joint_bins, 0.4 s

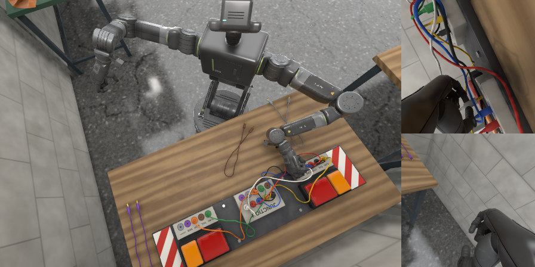R joints 131 87 -87 112 -102 95 -138, 422 -469 1042, 0 0 -100, 92 -38 0, 15, tips 17 26 107, 17 68 108, 6 43 74, -10 40 66, -22 39 59. L joints 114 76 -121 127 13 -105 30, 426 515 910, -13 95 -30, -99 -12 4, 1, tips 19 -35 106, 19 -58 107, 7 -45 62, -10 -44 56, -23 -42 50. Torso joints 186. Base. Camera 693 132 1781, -28 -15 -95, -38 93 -4

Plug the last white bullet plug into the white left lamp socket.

128 128 128 128 128 128 128 39 128 128 128 128 128 128 128 128 128 128 128 128 128 128 128 127 127 128 126 127 130 128 0 128 128 128 128 128 128 128 128 128 128 128 128 128 128 128 128 128 128 128
